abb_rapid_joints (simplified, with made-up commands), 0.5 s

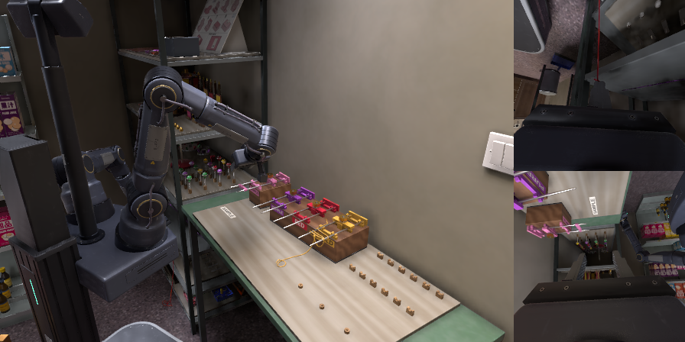R joints 31 1 -11 108 36 76 -120, 368 -317 1082, 37 70 -62, -89 46 -1, 50. L joints 37 91 -1 64 -136 -40 27, 473 215 540, 18 -69 -70, 97 25 0, 0. Torso joints 517. Base. Camera -523 -1018 1522, 75 54 -37, 58 -82 -2
T_ROB_R: MoveAbsJ [30.8,1.2,-11.3,107.9,36.5,75.9,-120.0], v10, fine, tool0;
T_ROB_R: g_MoveTo 49.7;
T_ROB_L: MoveAbsJ [36.8,91.0,-0.8,64.5,-135.9,-39.6,27.5], v10, fine, tool0;
T_ROB_L: g_MoveTo 0.0;
Set_torso [516.7];
Set_base [0.0,0.0,0.0];

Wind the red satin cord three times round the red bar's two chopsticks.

T_ROB_R: MoveAbsJ [30.9,1.4,-11.3,108.0,36.6,75.7,-120.3], v10, fine, tool0;
T_ROB_L: MoveAbsJ [36.5,84.3,1.7,79.6,-135.6,-25.7,24.7], v150, fine, tool0;
Set_torso [518.7];
Set_base [0.0,-0.1,0.0];
